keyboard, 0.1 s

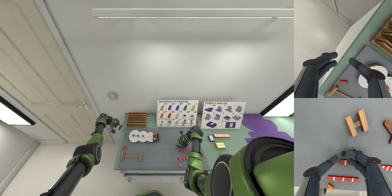R 309 947 382, -1 100 -1, 98 1 18, 21, tips 0 -19 146, 12 18 147, -12 18 147. L -293 901 515, 0 100 0, 88 0 47, 28, tips 0 23 145, 12 -22 147, -12 -22 146. Base. Camera 1849, 0 68 73, 100 0 0

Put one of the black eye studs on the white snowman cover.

R> f4
